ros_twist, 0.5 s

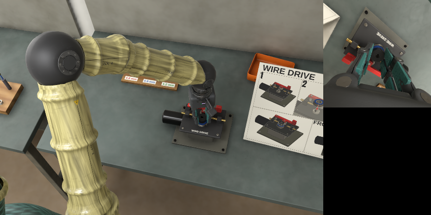R 504 -543 970, 1 0 -100, 1 100 0, 28. Base. Camera -187 -439 2084, 56 2 -83, -10 -99 -10

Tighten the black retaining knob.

twist: {linear: {x: -0.001, y: 0.000, z: 0.000}, angular: {x: 0.00, y: 0.00, z: -1.92}}
gripper: {position: 0.001}
cmd_vel: {linear: {x: 0.000, y: 0.000}, angular: {z: 0.000}}
